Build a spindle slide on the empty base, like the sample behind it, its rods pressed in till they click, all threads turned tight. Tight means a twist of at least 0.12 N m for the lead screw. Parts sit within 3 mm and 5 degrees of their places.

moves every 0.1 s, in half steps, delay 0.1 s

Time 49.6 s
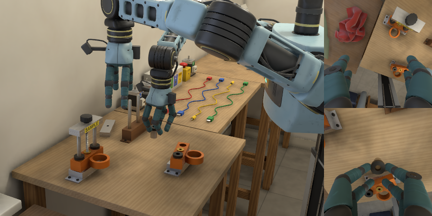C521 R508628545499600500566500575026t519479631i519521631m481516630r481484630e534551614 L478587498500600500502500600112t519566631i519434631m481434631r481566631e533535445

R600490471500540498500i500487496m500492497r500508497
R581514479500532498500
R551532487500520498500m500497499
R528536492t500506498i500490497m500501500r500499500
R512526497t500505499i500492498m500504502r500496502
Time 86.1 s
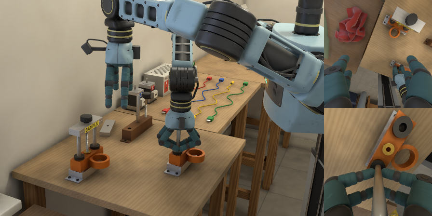C521 R518640526500600498600500508007t519489607i519512607m481508606r481493606e527554597 L478587498500600500502500600112t519566631i519434631m481434631r481566631e533535445

R502530502
R500528502
hold
R502518504
R502510504e500502502
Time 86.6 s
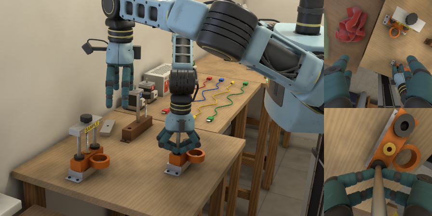C521 R518641526500600500600500508007t519489607i519512607m481508606r481493606e527555595 L478587498500600500502500600112t519566631i519434631m481434631r481566631e533536445

R502502504e502494504
R502496504
R502490504
R502484504
R502482504
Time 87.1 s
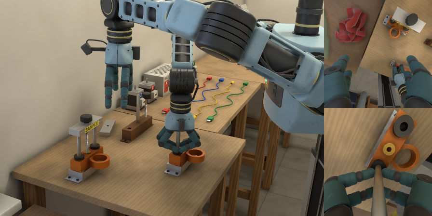C521 R518640526501600499600499508008t519489609i519513608m481508606r481493606e527553596 L478587498500600500502500600112t519566631i519434631m481434631r481566631e533536445

R502480502
R502482502t500504497i500493495m500499500r500501500
hold
hold
hold
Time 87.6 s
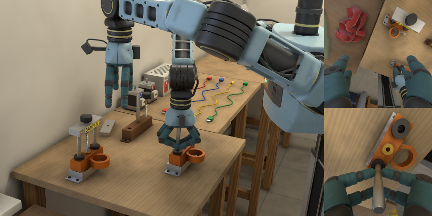C521 R518638527501600498600499508007t519489609i519512609m481507606r481493606e527552597 L478587498500600500502500600112t519566631i519434631m481434631r481566631e533535445

hold
Rt500502499i500496498
R502492500t500499500i500499500
R502484500t500498500i500502500m500502500r500498500
R504470500t500496499i500504499m500505500r500495500
R502444500t500491499i500510498m500511501r500489501
R502416502t500492500i500509499m500511502r500489502
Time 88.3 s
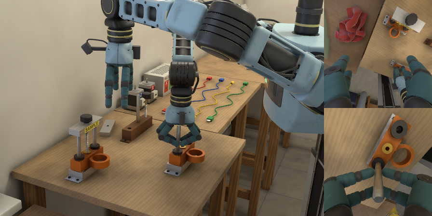C521 R518634526500600498600500508017t519484609i519517609m481512606r481488606e528550598 L478587498500600500502500600112t519566631i519434631m481434631r481566631e533535445

R497394508i500505499m500509502r500491502
R493386520i500501500m500505502r500495502
R477408552
R459440585
R447470610
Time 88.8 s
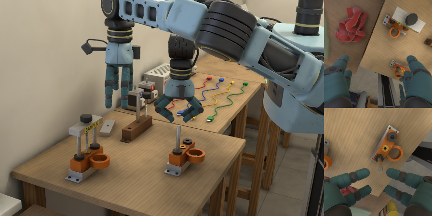C521 R515615533500600498600500508027t519479609i519521609m481520609r481480609e533543606 L478587498500600500502500600112t519566631i519434631m481434631r481566631e533536445

R440486620502500500500
R440492624
R438494624e541512571
R440494624
R438492624
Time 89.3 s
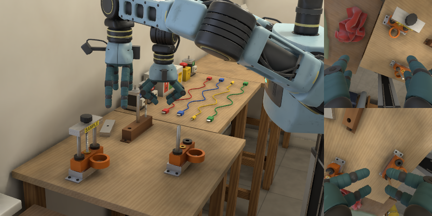C521 R502613556501600498600500508027t519479609i519521609m481520609r481480609e541546622 L478587498500600500502500600112t519566631i519434631m481434631r481566631e533536445

R438492626
R438494626504500502500r500499500
R440494624
R442498620
R451514601
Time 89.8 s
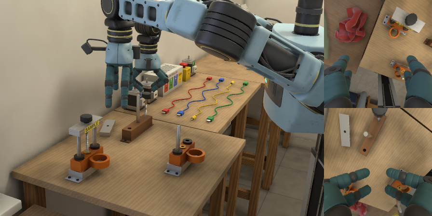C521 R490611581500600499600500509027t519479609i519521609m481520609r481479609e548549631 L478587499500600500502500600112t519566631i519434631m481434631r481566631e533536445

R461532579e503514508
R477544548
R489542523
R499528508
hold
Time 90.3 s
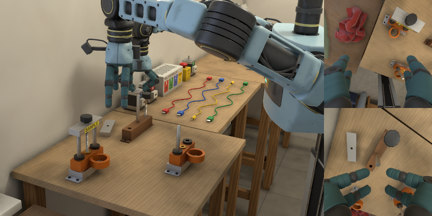C521 R485618591500600500600500509027t519479609i519521609m481520609r481479609e548552633 L478587499500600500502500600112t519566631i519434631m481434631r481566631e533535445

hold
hold
R502500498
R502500498
hold
hold
R502500498
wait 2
R502510498
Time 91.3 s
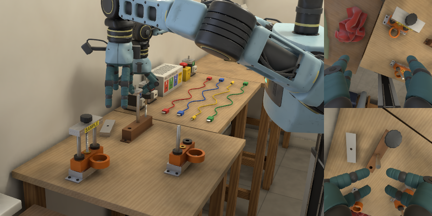C521 R484619591500600500600500508027t519479609i519521609m481520609r481479609e548552633 L478587499500600500502500600112t519566631i519434631m481434631r481566631e533535445

R502524498
R504548498
R502568498502500500500
R504584498
R502586498
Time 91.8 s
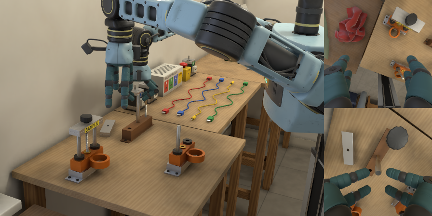C521 R485629591500600500600499508027t519479609i519521609m481520609r481479609e547556632 L478587499500600500502500600112t519566631i519434631m481434631r481566631e533535445

R504574498500500500500
R504556498
R504532498
hold
hold
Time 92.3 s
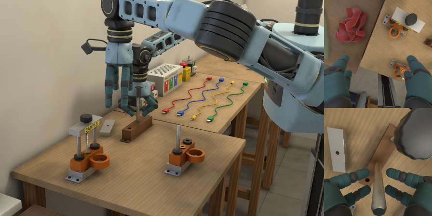C521 R485640591501600501600499508027t519479609i519521609m481520609r481479609e545560631 L478587499500600500502500600112t519566631i519434631m481434631r481566631e533535445

hold
R502498500
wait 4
R502498500
hold
hold
Rt500505500i500495500m500495500r500505500
hold
Rt500505500r500505500
Rt500505500i500495500m500495500r500505500
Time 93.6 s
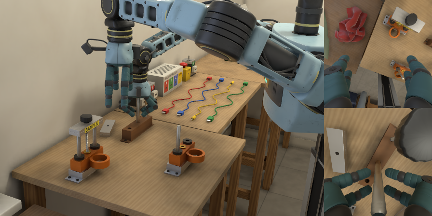C521 R485640591501600500600499508019t519483609i519518609m481517609r481482609e545560632 L478587499500600500502500600112t519566631i519434631m481434631r481566631e533535445

Rt500505500i500495500m500495500r500505500
Rt500505500m500495500r500505500
Ri500496500r500504500
Rt500501499i500498499m500499499r500501499
Rt500502498i500496497m500497498r500503498
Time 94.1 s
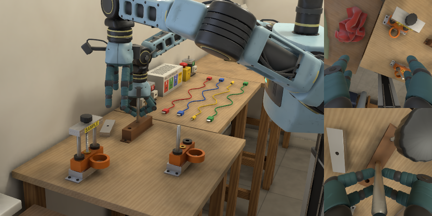C521 R485640591501600500600499508009t519488609i519513609m481511609r481489609e545560632 L478587499500600500502500600112t519566631i519434631m481434631r481566631e533535445

Rt500502497i500495496m500497497r500503497
R502490498t500504497i500494496m500496497r500504497
R502478498t500504498
R502452498i500495497m500498499r500502499
R504420498m500499500r500501500
R517404485500504500500e512460503
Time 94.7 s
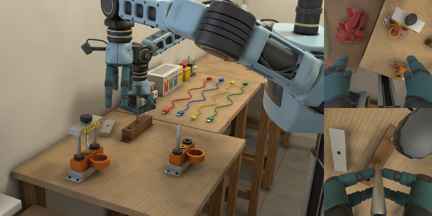C521 R484636591500600500600499508007t519489609i519512608m481507606r481493606e546558632 L478587499500600500502500600112t519566631i519434631m481434631r481566631e533535445

R537406457500512500500
R561424428500522500500
R580448407500530500500
R589464396500534498500
R595474390500536498500
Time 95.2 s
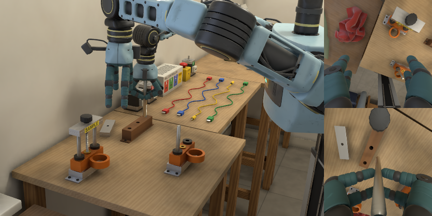C521 R493620580500600500600500497007t519489609i519512608m481507606r481493606e548551632 L478587499500600500502500600112t519566631i519434631m481434631r481566631e533535445

R597476387500536498500
R597478387500536498500
R597476387500536498500e471464454
R597478387498536498500e468460444
R589488398498534498500
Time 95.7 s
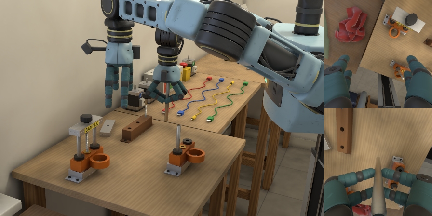C521 R511616559500600501596500473007t519489609i519512608m481507606r481493606e543545625 L478587499500600500502500600112t519566631i519434631m481434631r481566631e533535445

R578510413498528498500
R556528438498520498500
R534540464
R517536483
R508524495500502500500
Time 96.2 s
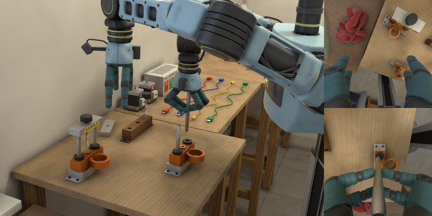C521 R523619545500600500591500458007t519489609i519512608m481507606r481493606e538543617 L478587498500600500502500600112t519566631i519434631m481434631r481566631e533535445

hold
hold
hold
hold
R502506500
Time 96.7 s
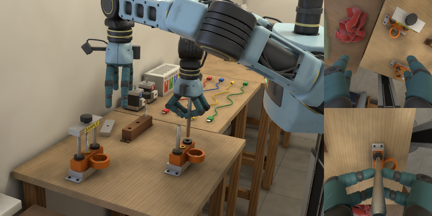C521 R524621545500600500590500457007t519489609i519512608m481507606r481493606e538543616 L478587498500600500502500600112t519566631i519434631m481434631r481566631e533535445

R502512500
R502518500
R502520500
R502520500
R502516500
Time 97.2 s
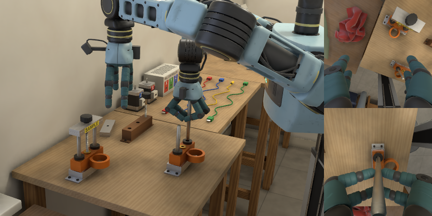C521 R524625545500600500590500457007t519489609i519512608m481507606r481493606e537545616 L478587498500600500502500600112t519566631i519434631m481434631r481566631e533535445

R504510500
hold
hold
R502500500
hold
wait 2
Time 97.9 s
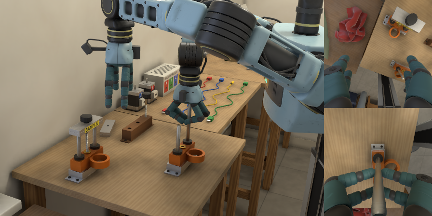C521 R524626545500600500590500457007t519489609i519512608m481507606r481493606e536545615 L478587498500600500502500600112t519566631i519434631m481434631r481566631e533535445

R502506500498500500500
R504514502
R504530502
R504540502498500500500
R502540500
R502532500
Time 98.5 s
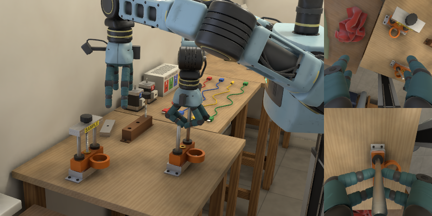C521 R524631545500600499590499457007t519489609i519512608m481507606r481493606e535548615 L478587498500600500502500600112t519566631i519434631m481434631r481566631e533535445

R502524500
R502520500
R502520500
R502520500
R502516500
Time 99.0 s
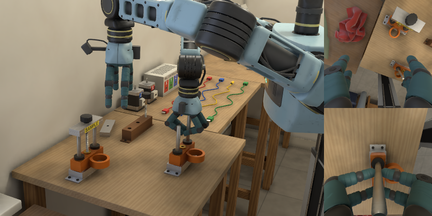C521 R524636545500600499590499457007t519489609i519512608m481507606r481493606e534551615 L478587498500600500502500600112t519566631i519434631m481434631r481566631e533535445

hold
hold
hold
hold
R502506500
R502514500
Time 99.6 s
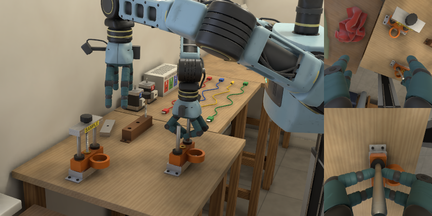C521 R524638545500600499590499457007t519489609i519512608m481507606r481493606e534551614 L478587498500600500502500600112t519566631i519434631m481434631r481566631e533535445

R502522500
R502524500
R502528500e493508490
R502530500
R502526500
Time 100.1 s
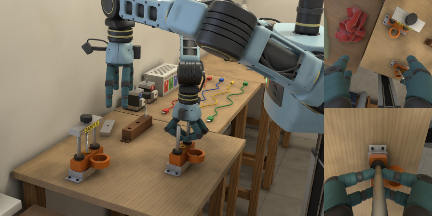C521 R524641545500600499590500457006t519489607i519512606m481507606r481493606e533552613 L478587498500600500502500600112t519566631i519434631m481434631r481566631e533535445

hold
R504516502
R504508502498500502500
R502500502
R502494502
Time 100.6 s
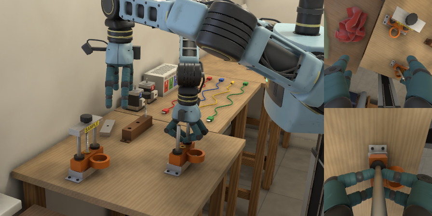C521 R524641544501600500591499458007t519489607i519512606m481507606r481493606e533552613 L478587498500600500502500600112t519566631i519434631m481434631r481566631e533536445

R502488502
R504484502
R504480502
R504480502i500493497m500499500r500501500
R504482500
